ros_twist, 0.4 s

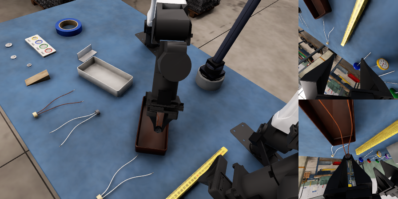R 331 127 925, 36 45 -82, -78 63 1, 16. L 324 324 934, 52 -24 -82, -28 86 -43, 75. Camera 550 360 1398, -40 -52 -76, -84 54 7

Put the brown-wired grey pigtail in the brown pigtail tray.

right_twist: {linear: {x: 0.036, y: -0.006, z: -0.125}, angular: {x: -0.15, y: 0.08, z: 0.01}}
right_gripper: {position: 0.005}
left_twist: {linear: {x: 0.000, y: 0.000, z: 0.000}, angular: {x: 0.00, y: 0.00, z: 0.00}}
left_gripper: {position: 0.075}
